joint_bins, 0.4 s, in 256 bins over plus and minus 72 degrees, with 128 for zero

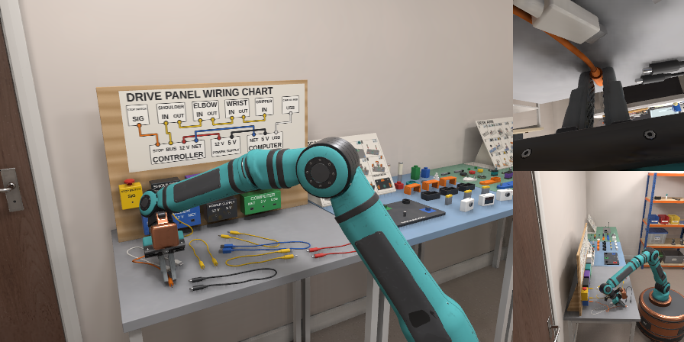R joints -50 29 83 28 103 -142, 459 629 17, -69 -11 -72, 16 -99 0, 11. Camera -416 562 517, 95 -20 -24, -22 -98 -4

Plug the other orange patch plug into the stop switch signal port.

128 117 134 141 119 152 0
